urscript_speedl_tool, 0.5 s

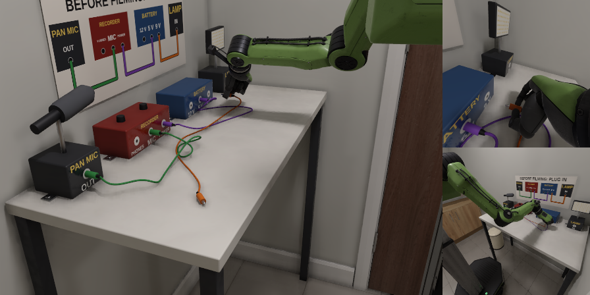R 16 387 1250, -34 93 17, 43 -1 90, 0, tips 19 35 106, 19 57 108, 7 45 63, -10 43 56. Base. Camera 419, -1 41 91, 100 2 0

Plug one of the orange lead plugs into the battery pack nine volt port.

speedl(in_tool([0.014, 0.014, 0.007, 0.00, 0.02, 0.10]), a=5)
rq_move(254)
set_thumb([-0.001, -0.011, 0.006])
set_index([-0.003, 0.008, 0.008])
set_middle([0.000, 0.002, 0.000])
set_ring([0.000, 0.000, 0.000])
set_base([0.000, 0.000, 0.000])
